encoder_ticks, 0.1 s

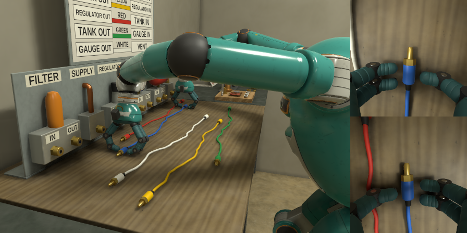R joints 131 69 -113 83 -80 76 37, 598 -339 2, 1 -24 -97, -100 -2 0, 30, tips 0 -24 130, 12 23 131, -12 22 129. L joints 121 64 -95 83 -86 86 45, 598 275 1, -1 22 -97, 100 0 -1, 30, tips 0 24 130, 12 -23 131, -12 -22 129. Torso joints 338. Base. Camera 206 965 325, 31 -91 -26, -95 -33 1
3535,2829,765,2991,1136,2917,2463,30,0,-24,130,12,23,131,-12,22,129,3427,2771,972,2989,1064,3027,2557,30,0,24,130,12,-23,131,-12,-22,129,338,0,0,2048

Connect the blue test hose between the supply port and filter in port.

3538,2825,758,2988,1139,2913,2463,30,0,-24,129,12,24,130,-12,24,130,3425,2768,970,2986,1062,3024,2558,30,0,24,130,12,-23,131,-12,-23,131,338,0,0,2048
